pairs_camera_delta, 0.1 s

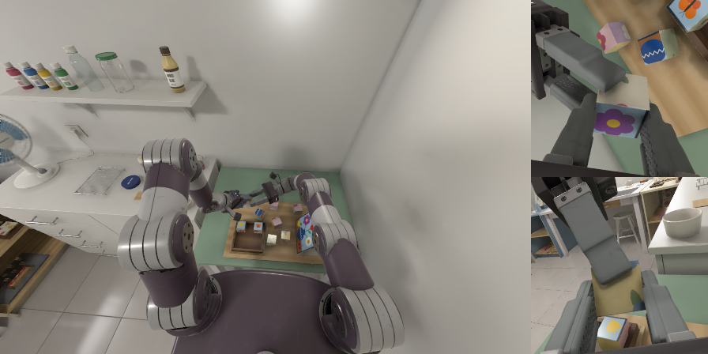R -68 108 829, -93 36 -11, -34 -66 67, 41. L -96 112 815, 50 11 86, -68 67 31, 41. Base. Camera 874, 0 -66 -76

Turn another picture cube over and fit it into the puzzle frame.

R: position x=+0 y=+1 z=+0 rotation rx=-0.1 ry=-0.3 rz=-0.4 grip=+13 | L: position x=+0 y=+0 z=+0 grip=-6 | base forward=+0 left=+0 turn_left=+0.0
